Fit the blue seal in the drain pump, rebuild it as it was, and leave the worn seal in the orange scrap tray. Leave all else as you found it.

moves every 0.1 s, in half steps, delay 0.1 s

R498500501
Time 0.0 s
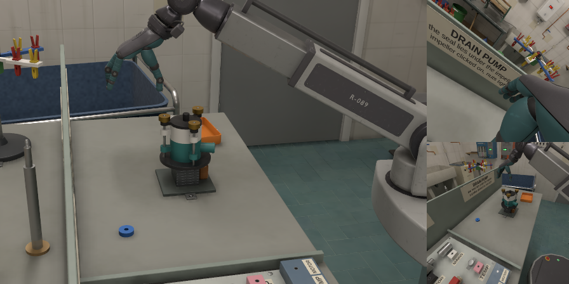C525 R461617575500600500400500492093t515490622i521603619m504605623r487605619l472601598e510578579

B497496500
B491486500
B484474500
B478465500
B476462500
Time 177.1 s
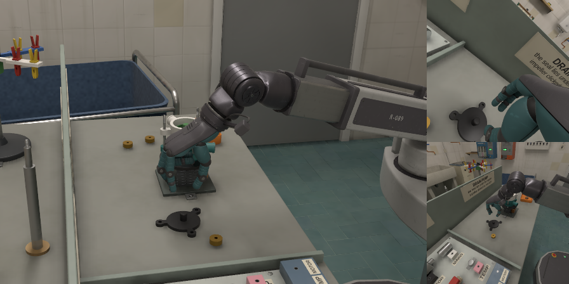C525 R493647511500600501402500481032t515523622i523570623m506570623r492531578l482532570e540603531

R499530498m500501500
R499512503
hold
hold
R498514501
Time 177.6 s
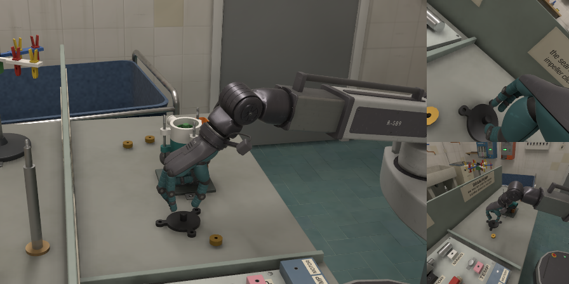C525 R493655510500600500403500475030t515525622i523570623m506570623r492531578l482532570e540610532

R498528501t500502500i500497500m500498500
R499528503t500506500i500493500m500495500
R499522503
Rt500505500i500493499m500495500
R496504502t500505500i500494499m500495500
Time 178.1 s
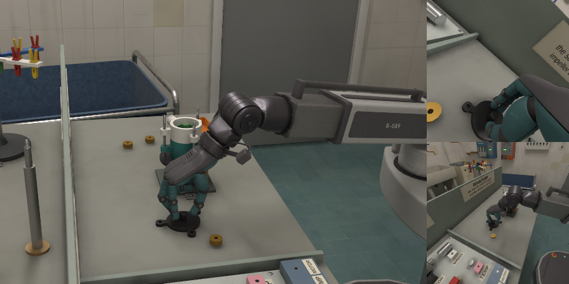C525 R493660510500600500403500475021t515529622i524565623m506566623r492531578l482532570e540614532

Rt500505500i500495499m500495500
R499500503t500505500i500498500m500495500
Rt500505500i500498500m500495500
Rt500499500i500502501m500495500
Rt500505498i500499500m500498499
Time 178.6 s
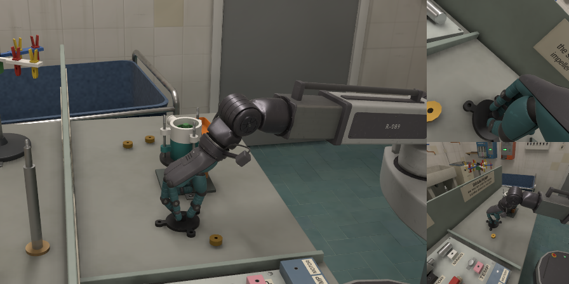C525 R493661510500600500403500475010t515535623i524560622m506560623r492531578l482532570e540615532

Rt501514494i499495499m500494497r500499497l501499498
Rt502519492i499493498m500494496r500499496l501499496
Rt501514495i499495499r500499496l502499496
Rt501514494i499494498m499493496r500499496l502499496
Rr500499496l502500496
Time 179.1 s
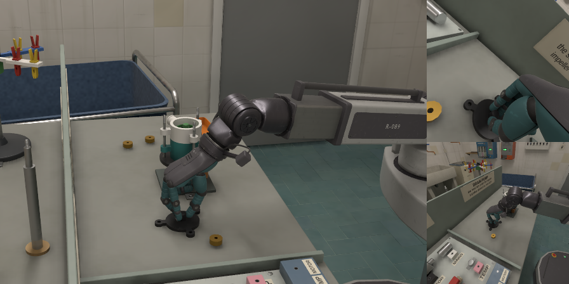C525 R493661510500600500403500475007t516537621i524559622m507559623r492530575l483531567e540615532

Rr500499496l501499496
Rt501513495m500493497r500499496l501499496
R498490501t501514495i498493498r500499496l500499496
R499474503
R498452505i498492498r500499496
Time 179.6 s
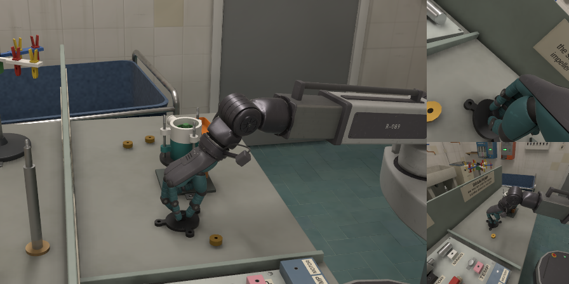C525 R493660510500600500403500475007t516537621i524560622m506559622r492529570l484530560e540614532

R498432508r500499496l500501499
R498416513499498498500
R500406521t501515494i499491498m500492497r500500497l500501499
R498404530t501517492i499490497m499491496
R499406539t501519491i498489497m499490495r500501498
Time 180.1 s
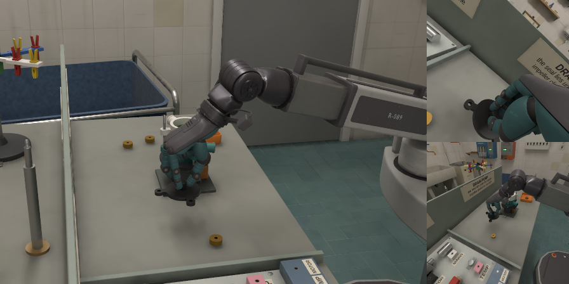C525 R493641512500600500403500474007t516537622i523560622m506559622r492528566l483531557e539598534

R497412549r500501498
R496418559
R495426571r500501498
R498436579500498500500
R498450588
